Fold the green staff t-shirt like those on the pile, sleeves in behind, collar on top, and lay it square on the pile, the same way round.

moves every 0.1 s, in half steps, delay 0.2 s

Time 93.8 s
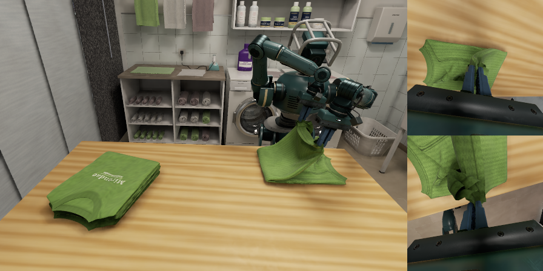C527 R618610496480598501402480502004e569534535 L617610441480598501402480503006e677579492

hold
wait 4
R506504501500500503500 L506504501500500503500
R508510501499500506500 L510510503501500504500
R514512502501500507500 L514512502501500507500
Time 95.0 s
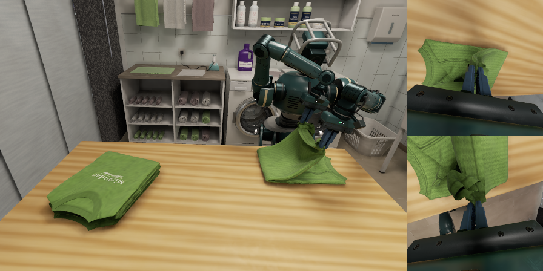C527 R621612496475597501403475502004e574534533 L619613442475597501403475502006e685582489

R518518501499502508500 L517518502500500510500
R517520502500500510500 L518520504500500510500
R517520502500500510500 L518520504500500510500
R518522501499500511500 L517522502500500510500
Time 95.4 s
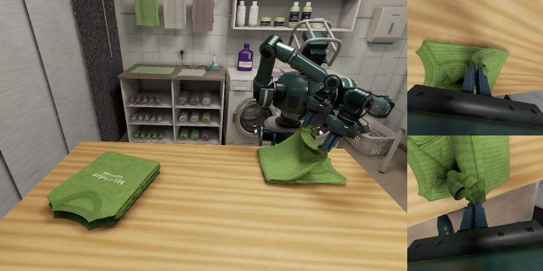C527 R624616496469595501405469502004e581534531 L623616442469595501405469502006e695588487

R518522501499500511500 L517522502502500512500
R516524500500500510500 L517524502502500512500
R516524500500500510500 L518524501502500512500
R516526500500500513500 L516524500500500510500
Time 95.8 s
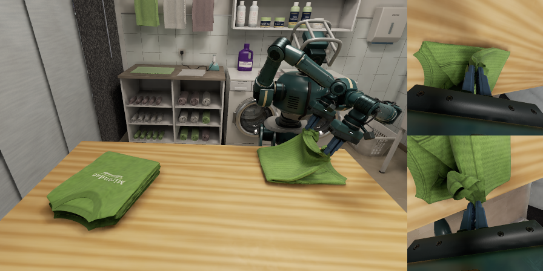C527 R628621497462592501408462502004e590536528 L626621443462592501408462502006e704594486

R516526500500500513500 L516526500499500511500
R514526499500500513500e536522481 L516528500500502513500
R514526499500500513500e527532473 L514528499502502512500
R514526499500500510500e521536468 L513526500502500512500e532524508
